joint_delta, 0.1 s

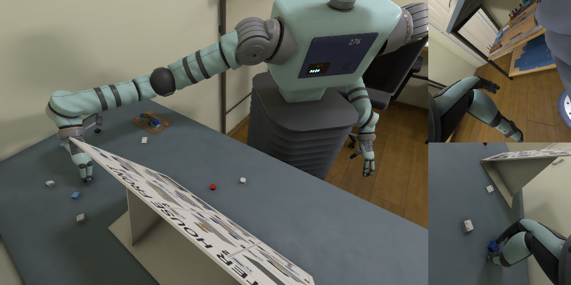R joints -9 62 53 55 117 -96 -62, 270 -759 813, 13 -24 -96, 89 46 0, 13, tips 13 21 105, 12 57 106, 5 36 63. L joints -42 14 -13 120 5 -33 21, 174 250 571, -1 0 -100, -100 0 1, 81, tips 13 10 103, 18 -89 104, 3 -90 105. Torso joints 176. Base. Camera 692 -418 1286, -73 6 -68, 12 99 -4

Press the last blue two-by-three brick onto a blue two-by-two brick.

R503501498494499500497492t500505500i501494500m500500499 L500499500500499500500500
